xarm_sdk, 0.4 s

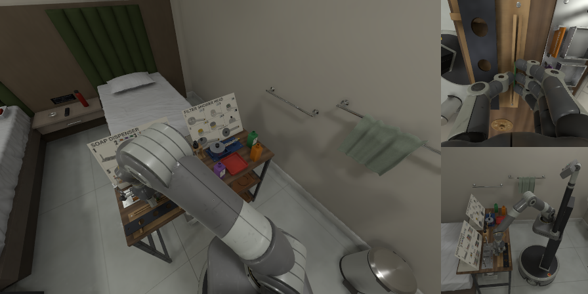R 391 473 43, 0 0 -100, 87 50 0, 0, tips 0 -12 176, 30 10 178, 0 11 178, -30 9 178. Base. Camera 20 151 823, 67 -6 -74, -8 -100 0
arm.set_servo_cartesian([391.2, 473.4, 43.1, 179.8, 0.0, 119.9])
arm.set_gripper_position(0)
arm.move_thumb(0.0, -12.0, 175.9)
arm.move_index(30.3, 10.1, 178.3)
arm.move_middle(0.0, 11.0, 178.2)
arm.move_ring(-30.3, 9.2, 178.3)
base.move(0.0, 0.0, 0.0)

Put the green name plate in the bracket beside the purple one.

arm.set_servo_cartesian([436.4, 462.7, 80.6, 177.3, 0.0, 120.0])
arm.move_thumb(0.0, -8.6, 174.7)
arm.move_index(30.3, 8.3, 177.8)
arm.move_middle(0.0, 8.0, 177.2)
arm.move_ring(-30.3, 7.6, 177.8)
base.move(0.1, 0.0, 0.0)
